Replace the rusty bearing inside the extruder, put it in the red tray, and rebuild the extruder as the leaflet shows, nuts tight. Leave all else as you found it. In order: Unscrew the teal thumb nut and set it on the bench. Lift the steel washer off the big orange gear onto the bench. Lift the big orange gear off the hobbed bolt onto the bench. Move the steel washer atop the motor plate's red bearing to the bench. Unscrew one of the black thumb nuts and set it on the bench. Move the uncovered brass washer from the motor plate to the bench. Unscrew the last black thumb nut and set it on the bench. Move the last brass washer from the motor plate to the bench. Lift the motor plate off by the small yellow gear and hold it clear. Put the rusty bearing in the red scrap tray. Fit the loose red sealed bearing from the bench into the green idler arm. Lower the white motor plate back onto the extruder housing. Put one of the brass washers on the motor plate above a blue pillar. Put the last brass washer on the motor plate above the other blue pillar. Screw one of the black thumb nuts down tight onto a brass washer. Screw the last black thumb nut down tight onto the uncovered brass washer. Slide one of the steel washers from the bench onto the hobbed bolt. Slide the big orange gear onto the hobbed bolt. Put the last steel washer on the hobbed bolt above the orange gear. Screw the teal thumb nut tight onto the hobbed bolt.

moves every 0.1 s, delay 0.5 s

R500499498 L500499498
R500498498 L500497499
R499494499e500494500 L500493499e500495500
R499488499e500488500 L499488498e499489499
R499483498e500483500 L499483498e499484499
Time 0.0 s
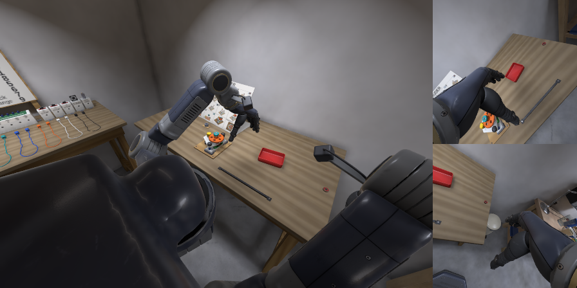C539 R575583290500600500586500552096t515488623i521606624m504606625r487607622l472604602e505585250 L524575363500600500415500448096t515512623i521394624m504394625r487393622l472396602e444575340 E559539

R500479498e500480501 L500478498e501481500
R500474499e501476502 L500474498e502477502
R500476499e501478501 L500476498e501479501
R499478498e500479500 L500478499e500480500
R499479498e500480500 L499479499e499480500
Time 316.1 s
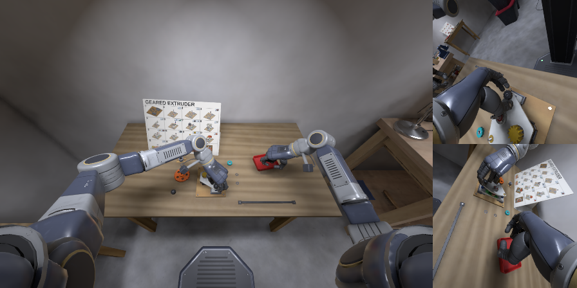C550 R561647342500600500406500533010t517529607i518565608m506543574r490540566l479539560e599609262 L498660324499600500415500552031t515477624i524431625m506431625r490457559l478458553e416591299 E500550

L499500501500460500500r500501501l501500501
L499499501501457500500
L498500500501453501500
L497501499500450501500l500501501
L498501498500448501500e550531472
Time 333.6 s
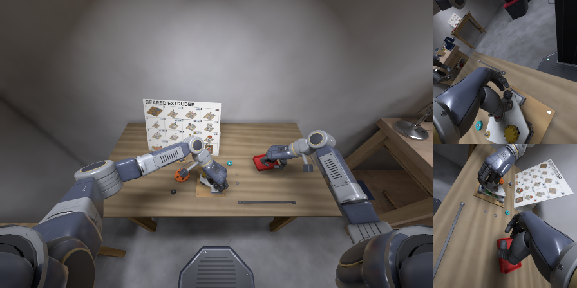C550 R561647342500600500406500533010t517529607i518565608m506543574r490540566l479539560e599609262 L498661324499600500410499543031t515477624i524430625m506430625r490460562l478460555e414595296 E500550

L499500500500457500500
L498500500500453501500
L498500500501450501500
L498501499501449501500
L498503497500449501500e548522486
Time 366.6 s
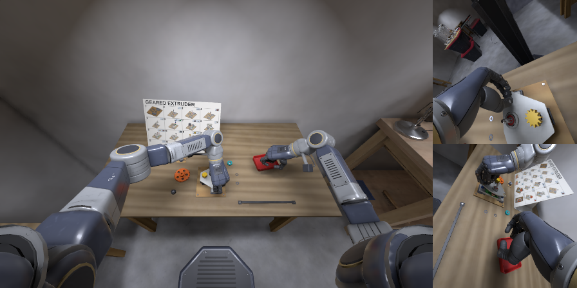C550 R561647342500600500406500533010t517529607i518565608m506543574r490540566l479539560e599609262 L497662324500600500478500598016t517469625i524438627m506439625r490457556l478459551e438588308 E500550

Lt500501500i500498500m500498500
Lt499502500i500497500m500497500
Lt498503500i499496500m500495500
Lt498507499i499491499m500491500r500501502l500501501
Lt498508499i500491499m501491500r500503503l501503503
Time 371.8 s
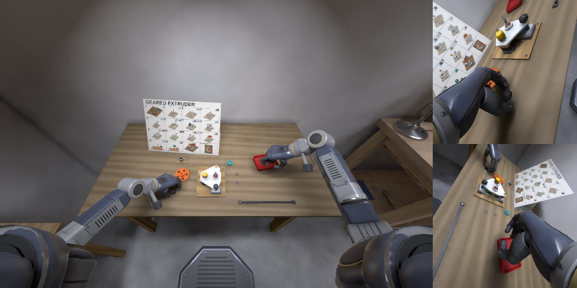C550 R561647342500600500406500533010t517529607i518565608m506543574r490540566l479539560e599609262 L446675324500600500433500426036t515479624i523428625m506427625r490460566l479461560e391605239 E500550

Lt500497500i500505500m500504500
Lt500497500i500505500m500504500
Lt500497500i500505500m500504500
Lt500496500i500505500m500504500
Lt500496500i500506500m500504500
Lt500501500i500500499m500504500
Lm500505500
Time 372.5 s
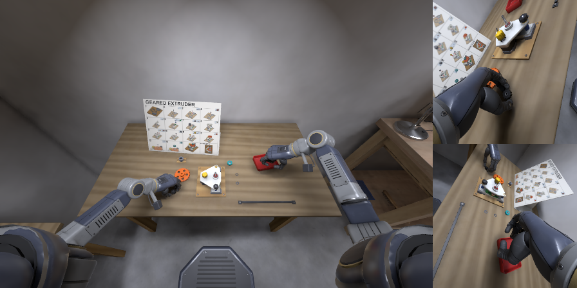C550 R561647342500600500406500533010t517529607i518565608m506543574r490540566l479539560e599609262 L446675324500600500433500426027t515474624i524434625m506432625r490460566l479461560e391606239 E500550

Lt500498499i500503499m500499500
Lt501492498i499505499m500500499r500500499l500500499
Lt501488498i499506499m500502499r500500497l501500497
Lt501492499i499505499
L500499499t501492499i499506499m500503499r500500497l501499497
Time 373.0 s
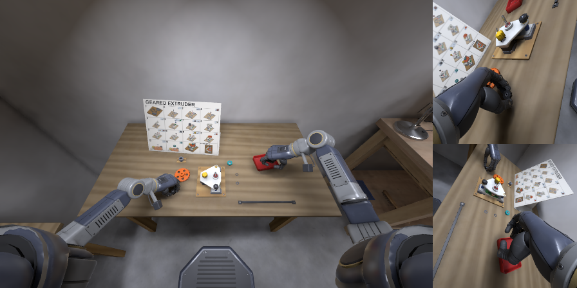C550 R561647342500600500406500533010t517529607i518565608m506543574r490540566l479539560e599609262 L446675324500600500433500426020t515473625i524439626m506438625r490460566l479461560e391606239 E500550

L500496499r500500497l501500497
L500492499t501491498r500500497l500500498
L500487499r500500497l500500498
L501481500
L507476504r500499497l500499498
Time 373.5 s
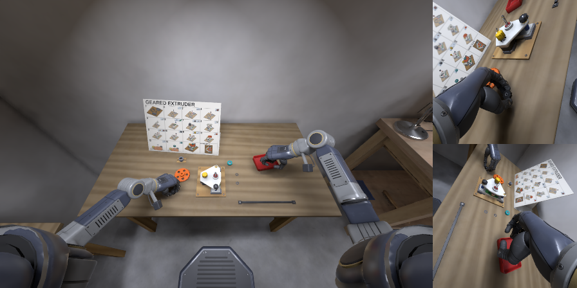C550 R561647342500600500406500533010t517529607i518565608m506543574r490540566l479539560e599609262 L446675324500600500433500426018t515472624i524439626m506438625r490460564l479461557e391606239 E500550

L517473508500499500500
L528474514500498501500
L536477519500498501500i499506498r499499499l500499499
L539479521500497500500
L540479522500497500500
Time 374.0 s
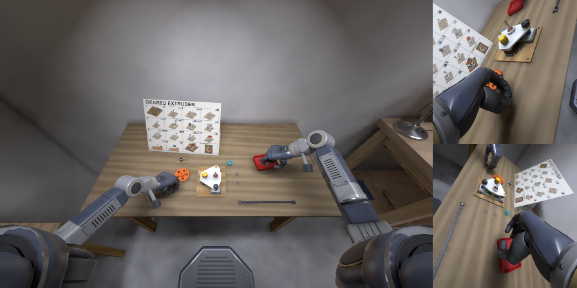C550 R561647342500600500406500533010t517529607i518565608m506543574r490540566l479539560e599609262 L446670324500600500433500426018t514472625i524440626m507439625r490460559l479461554e390604239 E500550

L540481522500497500500e518503543
L540483521501496499500e520500544
L541487522501496500500e523499543
L542491522501497500500t502491498i499506498r500499499l500499500e528496542
L542496522501497500500t502490498i499507498m500503499e529494539
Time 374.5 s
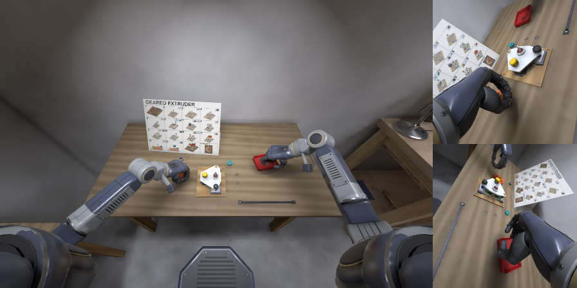C550 R561647342500600500406500533010t517529607i518565608m506543574r490540566l479539560e599609262 L461656332500600500435499424018t514472625i524440626m507439625r490458557l478459552e394608253 E500550

L540501520501497499500t502488497m499504498r500499499l500499499
L529510515501498499500i498508497
L517519509
L507520503
L501517499t502490497i499507498m500503499
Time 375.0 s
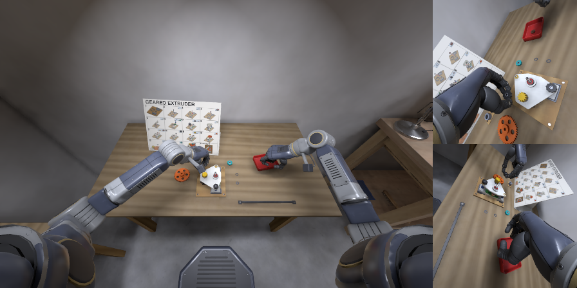C550 R561647342500600500406500533010t517529607i518565608m506543574r490540566l479539560e599609262 L484648345499600499440499420018t514472625i524440626m507439625r490458557l478459552e407608277 E500550

L498509499t502491498m501502500
L498503499500499500500t502492498i499506498
L499500499m500502499
L500499499500500500500
L500499499
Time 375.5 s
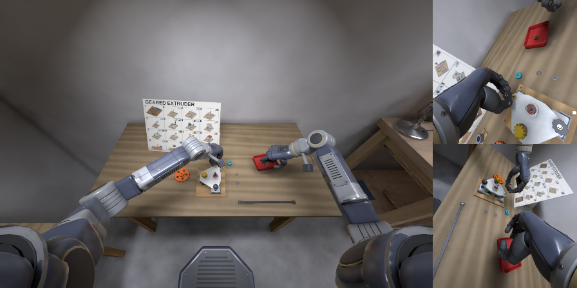C550 R561647342500600500406500533010t517529607i518565608m506543574r490540566l479539560e599609262 L498655353500600500443500418017t514471625i524440625m506439625r490457556l478458551e418608286 E500550

L500502499
L500504499
L500505499
L500505499
L500504499
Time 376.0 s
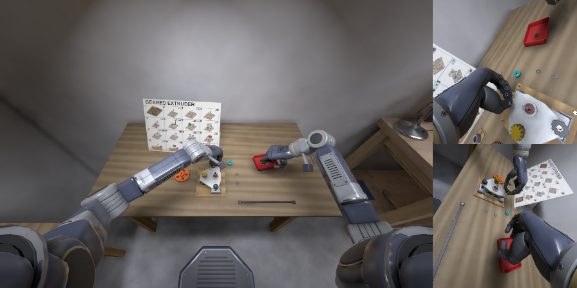C550 R561647342500600500406500533010t517529607i518565608m506543574r490540566l479539560e599609262 L497657353500600500444500417018t515472624i524440626m506439625r490457556l478458551e418609286 E500550

L499504499
hold
hold
hold
L500499498500503500500
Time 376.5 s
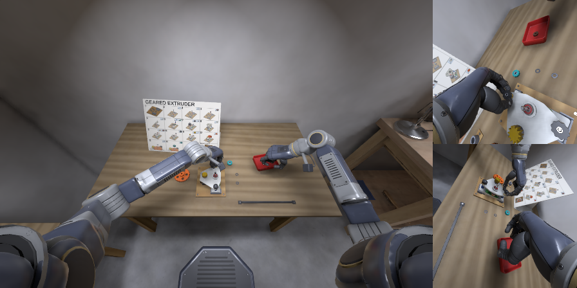C550 R561647342500600500406500533010t517529607i518565608m506543574r490540566l479539560e599609262 L498659353500600500444500417018t515472624i524440626m506439625r490457556l478458551e419609285 E500550

L500499498500506500500e496493505
L499499499500511500500
L500499498500516500500
L500499498500525500500
L500499498500534500500
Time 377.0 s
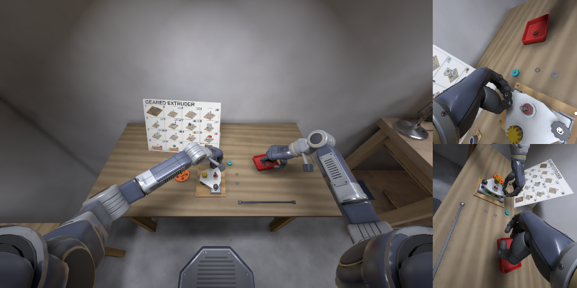C550 R561647342500600500406500533010t517529607i518565608m506543574r490540566l479539560e599609262 L498661353500600500444500417018t515472624i524440625m506439625r490457556l478458551e419610285 E500550

L500498498500538500500
L500498498500540499500
L501498498500542499500t500491498i499507498
L501499497500544499500t500490498i499508498
L500499498500545500500t500489497m500503499
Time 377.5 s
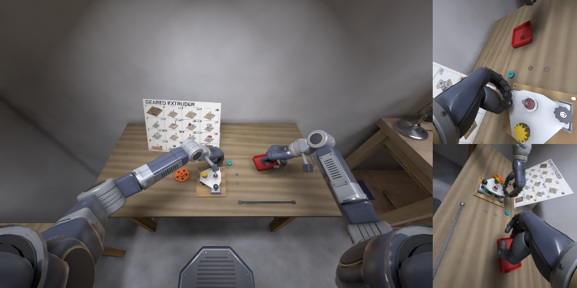C550 R561647342500600500406500533010t517529607i518565608m506543574r490540566l479539560e599609262 L498661353499600500423499436018t515472624i524440626m506439625r490457556l478458551e416604289 E500550

L499500499500543500500t501490498m500502500
L498500500500539500500t501492498i499506498m500501500
L498500499500524499500t501491498i498507498
Lt500490497i498508497m500502499
Lt500491498i498507498
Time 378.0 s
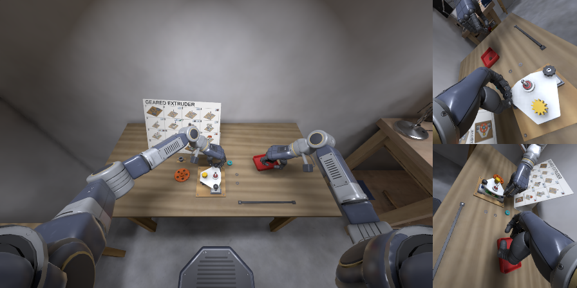C550 R561647342500600500406500533010t517529607i518565608m506543574r490540566l479539560e599609262 L498661353499600500400499508017t515472624i524440626m506439625r490457556l478458551e424597299 E500550

L498500499501500501500t500490497i499508497
Lt500492498i499507498m500501500
hold
Lt500494499i499505499
L499500499500499500500t500498500i500502500
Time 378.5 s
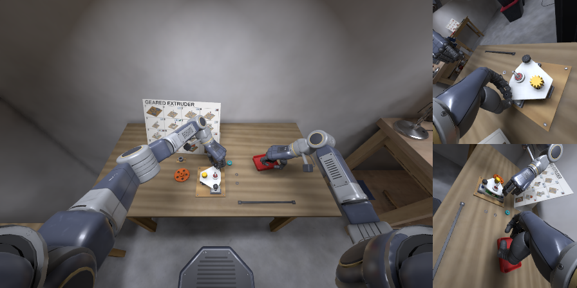C550 R561647342500600500406500533010t517529607i518565608m506543574r490540566l479539560e598609262 L498661353500600499419501558017t515472624i524440626m506439625r490457556l478458551e442590307 E500550

L499500499500498500500t500501500i500499500m500499500
L499500498500496500500t500502500i500498500m500498500
L500499498501491500500t500503500i500497500m500496500e485503497
L500498498501477500500t500504500i500496500m500495500
L500496497500463500500t500504500i499492500m500494500r500502504l501502503
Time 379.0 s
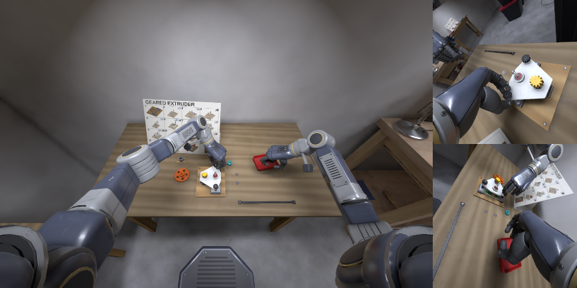C550 R561647342500600500406500533010t517529607i518565608m506543574r490540566l479539560e599609262 L498661353500600500419500558018t514472624i524440626m506439625r490457556l478458551e442590308 E500550

L499495498500456500500i499493499r500501504l501503505e457517477
L499496499500454499500t501499500i500496499m500497500r500500505l500501503e463513477
L500499499500454499500r500501505l500501505e476520474
L501499499500456499500r500501505e491529471
L500498501500458500500r500501503l501501504
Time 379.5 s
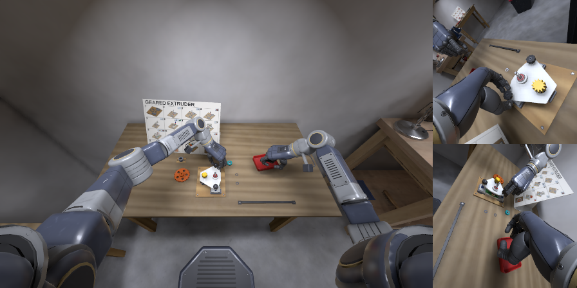C550 R561647342500600500406500533010t517529607i518565608m506543574r490540566l479539560e599609262 L498661353499600500409499541025t514476625i524436626m506435625r490457556l478458551e434592305 E500550

L499499501500458500500r500500502e505521480
L499500500500457500500
L498500499500455500500r500500501
L498501499501452501500
L499501498500450501500e533511499
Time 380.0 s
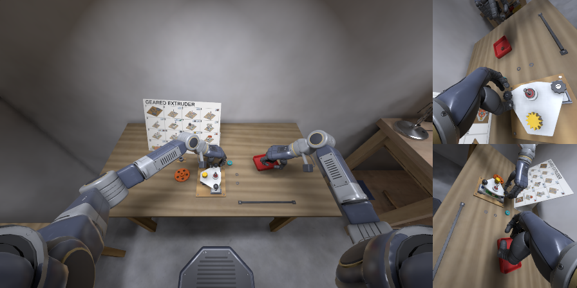C550 R561647342500600500406500533010t517529607i518565608m506543574r490540566l479539560e599609262 L498660353500600500409500459031t515476625i524430625m506430625r490460564l478461558e418604291 E500550

L499501497500448501500
L499501498500446501500e542495518
L499502497500445501500
L499500498500445501500
L500500497499446501500
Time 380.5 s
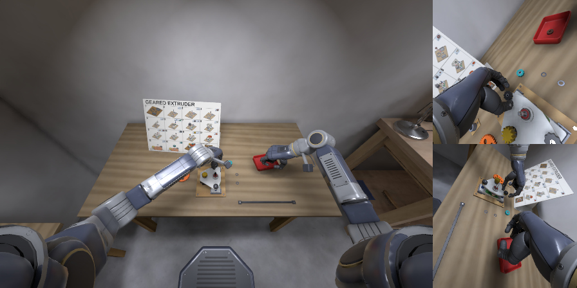C550 R561647342500600500406500533010t517529607i518565608m506543574r490540566l479539560e599609262 L498660353501600500469500405031t515476625i524430625m506430625r490460566l479461560e426615281 E500550

L500500498499447501500e552473520
L499501498499453500500
L499501500500458500500
L499501499500468500500
L499500498500484500500
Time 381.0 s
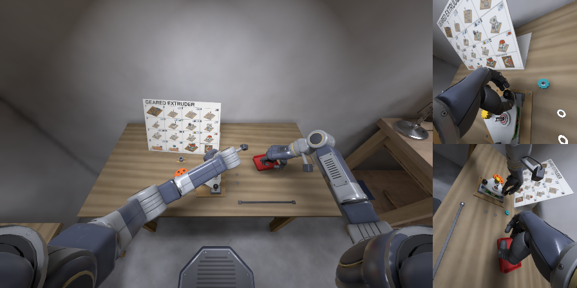C550 R561647342500600500406500533010t517529607i518565608m506543574r490540566l479539560e599609262 L498660353501600501565500424031t515476625i524430625m506430625r490460566l479461560e448613289 E500550

hold
hold
hold
hold
hold
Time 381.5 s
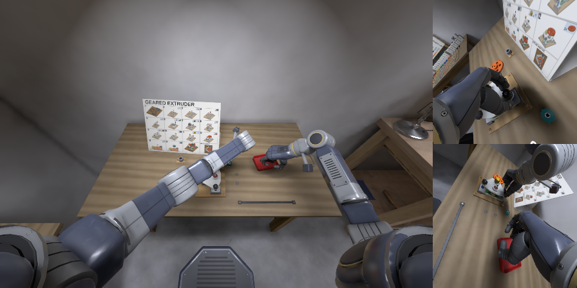C550 R561647342500600500406500533010t517529607i518565608m506543574r490540566l479539560e598609262 L498661353500600500600500497031t515476625i524430625m506430625r490460566l479461560e471599296 E500550

L498499499
hold
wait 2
Lt500494500i500504500m500505500
hold
L499499499500501500500t500494500i500504500m500505500
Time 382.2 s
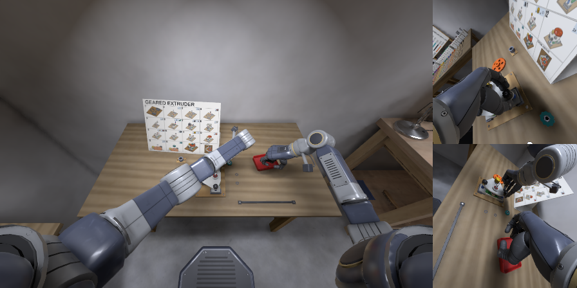C550 R561647342500600500406500533010t517529607i518565608m506543574r490540566l479539560e599609262 L498661353500600500600500501031t515476625i524430625m506430625r490460566l479461560e472598296 E500550

L498499499500502500500t500495500i500504500m500505500
L498499498500502500500t500495500i500504500m500505500
L498499498500502500500t500500499i500504500m500500499
L499499498500504500500t500497499i499500500m500502499
L499499498500509500500t500492497i499502499m500504498r500500499l500500499
L499499498501524500500t500487497i499504499m500506498r500500497l501500497
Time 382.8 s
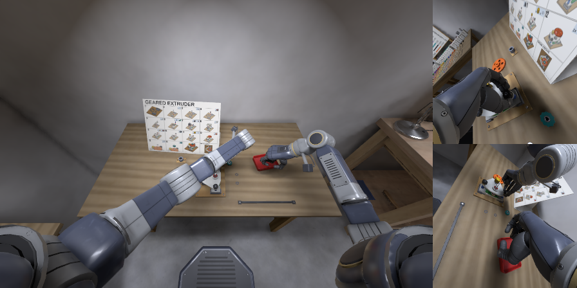C550 R561647342500600500406500533010t517529607i518565608m506543574r490540566l479539560e599609262 L497661353500600500600500500022t515471625i524434625m506435625r490460566l479461560e472598296 E500550

L499499498500539500500t500489498m500505499
L499498498500547500500r500500497l501499497e455524489
L499499499500551499500m500506498r500500497l501499497
L499499499500553499500t499489497
L499499500500553500500t499488496i499505498r500500497l500500498
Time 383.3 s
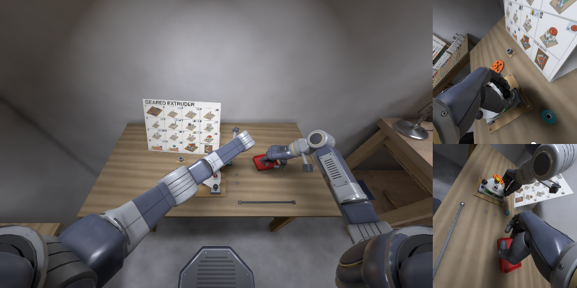C550 R561647342500600500406500533010t517529607i518565608m506543574r490540566l479539560e599609262 L497661353500600500600500491019t516470625i524436625m506437625r490460566l479461559e470601295 E500550

L499499500500554500500t499487496i499506498m500506497l500500498e456510481
L499498500500554500500r500499497l500500498
L499498501500553499500l500499498e463498491
L500498501500551499500m500506498r500499498
L500498501501549499500e471482510
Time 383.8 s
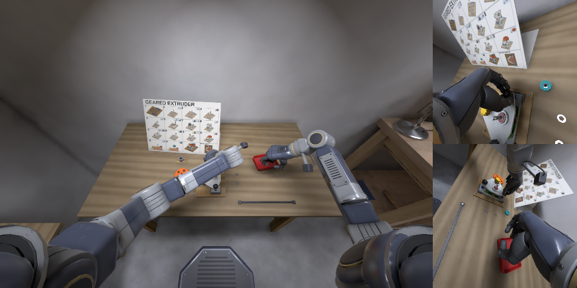C550 R561647342500600500406500533010t517529607i518565608m506543574r490540566l479539560e599609262 L497661353500600500557500418017t516469625i524436626m506437626r490460561l479460555e446614288 E500550

L500499500500546499500
L499499499499543500500r499499499l500499499
L500498499500542500500
L501498499500543499500
L501498499500545499500
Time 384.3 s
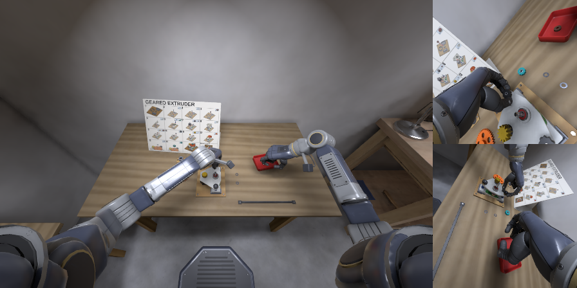C550 R561647342500600500406500533010t517529607i518565608m506543574r490540566l479539560e599609262 L498661353499600499460499408017t515469625i524437625m506437625r490459557l479459552e425615281 E500550

L501498498500547499500
L500498498500547499500
L500499498500544499500
L499500499500541500500
L499500499500528500500
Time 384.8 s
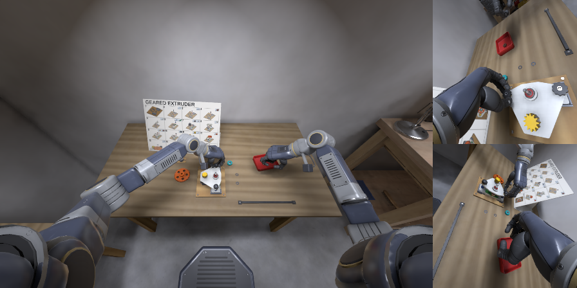C550 R561647342500600500406500533010t517529607i518565608m506543574r490540566l479539560e599609262 L498661353499600500405499468017t515469625i524437625m506437626r490458556l478458551e419604291 E500550

L499499498500511499500
hold
hold
hold
hold
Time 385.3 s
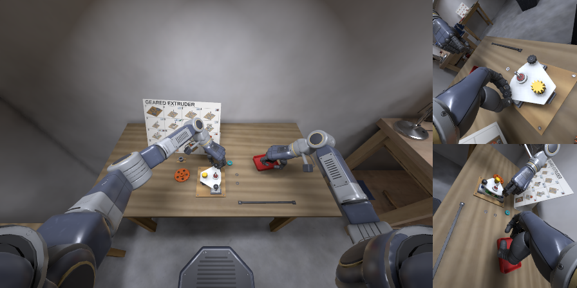C550 R561647342500600500406500533010t517529607i518565608m506543574r490540566l479539560e599609262 L497661353499600500413499550017t515469625i524437625m506437626r490458556l478458551e439593305 E500550

hold
Lt501491497i499503499m500505498r500499500
L500499498500498500500t500497500i500501500m500501500r500499500
L500499498500495500500t500501500i500499500m500499500r500501500
L500498498500491500500t500502500i500497500m500497500r500501500
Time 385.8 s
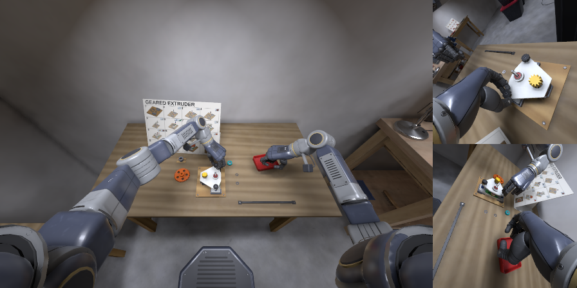C550 R561647342500600500406500533010t517529607i518565608m506543574r490540566l479539560e599609262 L497661353500600500418500558017t515469625i524437625m506437626r490458556l478458551e442591307 E500550

L500497498501478501500t500502500i500496500m500496500e470510490
L500496498501463501500t500504499i500495500m500495500l500500501
L499496498500454500500t501505499m500495500r500502503l500501501
L499498499500451499500t501505499m500497500r500501506l501502505
L500499499500451499500t500502500i500499500l501501503e483530465
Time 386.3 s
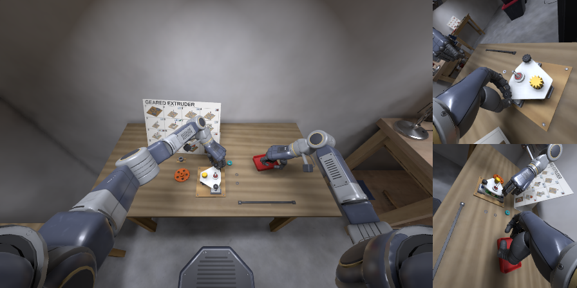C550 R561647342500600500406500533010t517529607i518565608m506543574r490540566l479539560e599609262 L498661353500600500416500555019t515471625i524437625m506437626r490458556l478458551e441592306 E500550

L501498500500453499500t500499500r500500503l501501505e496532466
L500498501500454500500r500500502l500501504
L499499500500455500500t500499500r500500502l500501504
L498500500501455500500r500500502
L498501499500453501500r500500502
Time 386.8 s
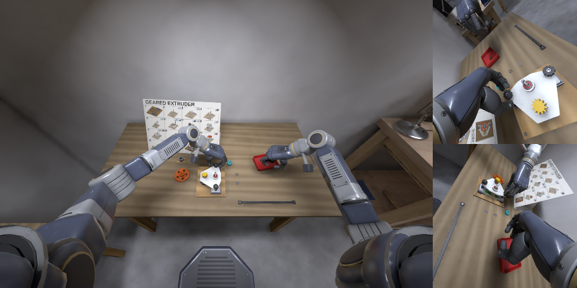C550 R561647342500600500406500533010t517529607i518565608m506543574r490540566l479539560e599609262 L498660353499600500401499489032t515477624i524431625m506430626r490460559l478460553e422601295 E500550

L499501498500450501500r500500502
L499501497500448501500
L499502497500447501500e536496516
L499501497500446501500
L499500498500445501500
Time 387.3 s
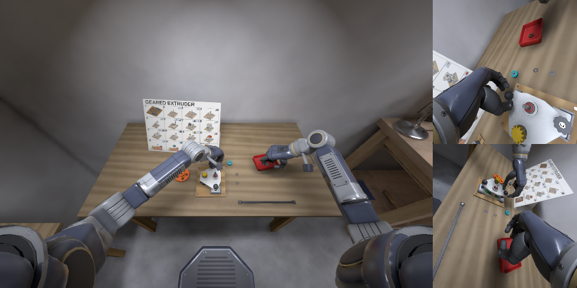C550 R561647342500600500406500533010t517529607i518565608m506543574r490540566l479539560e599609262 L498659353500600500444500417031t515476624i524430625m506430626r490460564l478461559e424615280 E500550

L500500498499445501500
L500499498499446501500
L500500498499450501500e546471520
L499501498500456500500
L498501500500461500500
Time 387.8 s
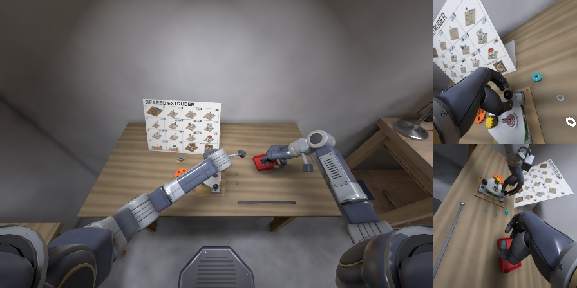C550 R561647342500600500406500533010t517529607i518565608m506543574r490540566l479539560e599609262 L497660353501600500538500408031t515476624i524430625m506430626r490460566l478461559e442617283 E500550

L499501499500476500500
L499500498500492500500
hold
L498499499500500500500
hold
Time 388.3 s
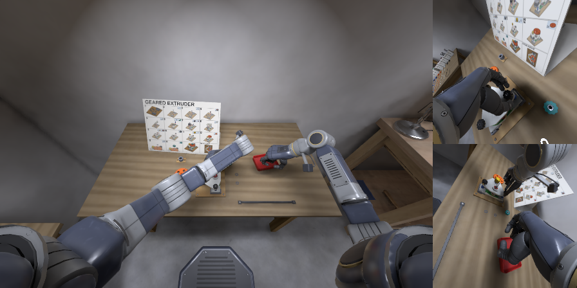C550 R561647342500600500406500533010t517529607i518565608m506543574r490540566l479539560e598609262 L497660353500600500598500479031t515476624i524430625m506430626r490460566l478461559e466604294 E500550

hold
Lt500497500i500503500m500504499
Lt500495500i500505500m500506499
L499499498500501500500
L498499498500502500500t500496500i500505500m500504500
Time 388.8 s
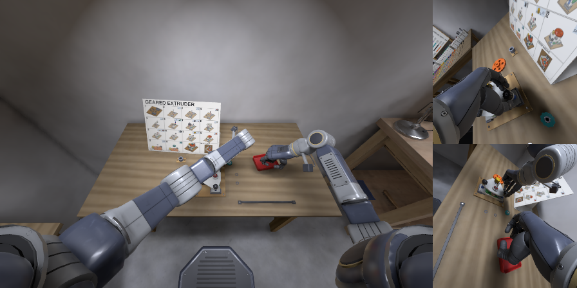C550 R561647342500600500406500533010t517529607i518565608m506543574r490540566l479539560e599609262 L497661353500600500600500501031t515476624i524430625m506430626r490460566l478461559e473599296 E500550

L498500498500502500500t500496500i500505500m500504500
L499499499500502500500t500501500i500505500m500504500
L499499498500504500500t500499500i500501500m500499500
L499499498500509499500t500494498i499502499m500501499r500500499
L499499498500524499500t500489497i499503498m500503498r500500497l501499498
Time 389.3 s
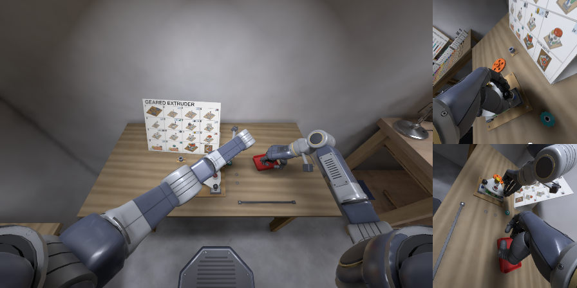C550 R561647342500600500406500533010t517529607i518565608m506543574r490540566l479539560e599609262 L497661353500600500600500500022t515472624i524435625m506435625r490460566l478461559e473599296 E500550

L499499498501539500500t500492498m500503499
L499499498501547500500i499505499m500503499r500500497l501499497e457526486
L499499498500551500500r500500497
L499499499500553500500t499491498m500504499l500500498
L499499500500554500500i499506498r500500497l500500498
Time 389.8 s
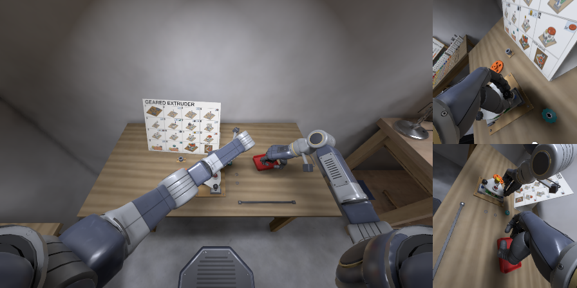C550 R561647342500600500406500533010t517529607i518565608m506543574r490540566l479539560e599609262 L497661353500600500599500487019t516471624i524437626m506437625r490460565l478461559e470601295 E500550

L500499500500554500500t499490497m500505498l500500498e458512479
L499498500500553499500r500499497l500499498
L499498500500553499500l500499498e466500489
L500498501500552499500r500499498l500499498
L500499501500549499500
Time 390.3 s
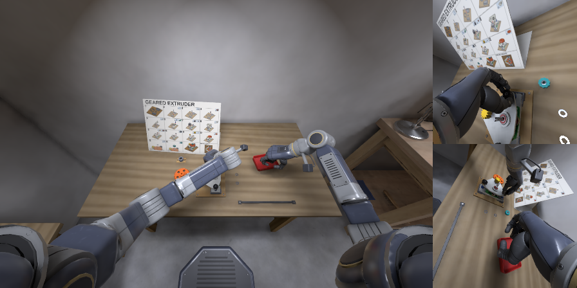C550 R561647342500600500406500533010t517529607i518565608m506543574r490540566l479539560e599609262 L497661353500600500548500412018t516470624i524437626m506437625r490460561l479460555e447615285 E500550

L500499500500546499500
L499499499500545499500r500499499l500499499
L499499499500545500500
L500498499500545500500
L501498498500547499500
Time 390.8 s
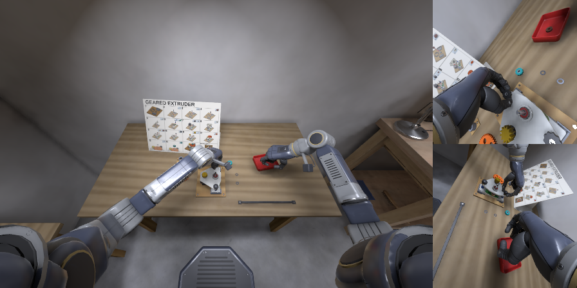C550 R561647342500600500406500533010t517529607i518565608m506543574r490540566l479539560e599609262 L498661353499600499452499412018t515470624i523438625m506438625r490459557l478459552e428618278 E500550

L500498497500550499500
L500499498500548499500
L500500499500543499500
L498500499500538499500
L498499499500523500500
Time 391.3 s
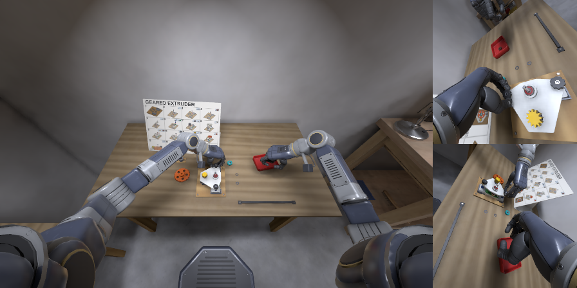C550 R561647342500600500406500533010t517529607i518565608m506543574r490540566l479539560e599609262 L498661353498600500402498480018t515470624i523438625m506438625r490458556l478458551e422607289 E500550

hold
L498499499500501500500
hold
hold
L499499499501499500500t501492498i500504499m500503499r500499500
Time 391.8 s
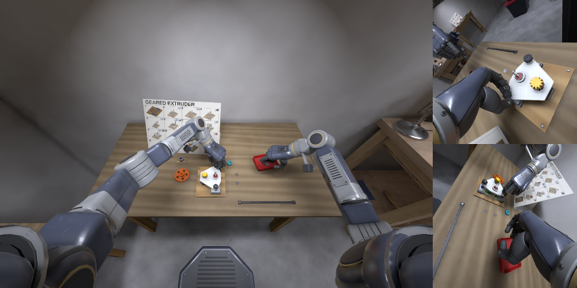C550 R561647342500600500406500533010t517529607i518565608m506543574r490540566l479539560e599609262 L497661353500600500417500556018t515470624i523438625m506438625r490458556l478458551e440594305 E500550

L499499498501497500500t500497500i500501500m500501500
L499499498500495500500t500501500i500499500m500499500r500501500
L500499497500492500500t500502500i499498500m500498500r500501500e490502498
L500498497500478500500t500503500i500497500m500497500
L500496498500463500500t500504500i500496500m500496500
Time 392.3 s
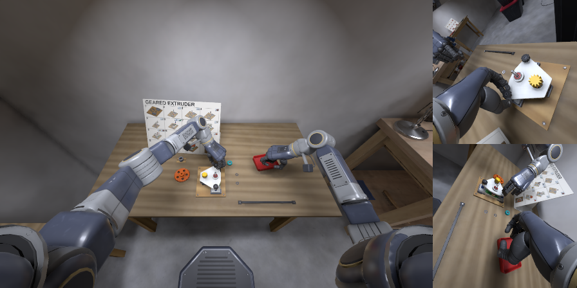C550 R561647342500600500406500533010t517529607i518565608m506543574r490540566l479539560e599609262 L497661353500600500419500558018t515470624i524438625m506438625r490458556l478458551e444592306 E500550

L499496498500455500500
L499497499500451500500i500498500m500498500
L500498499500451500500i500498500m500498500r500502502l500501501e482528466
L501499500500452499500i500498500r500501506l501502505
L500499501500453499500i500498500l501503505
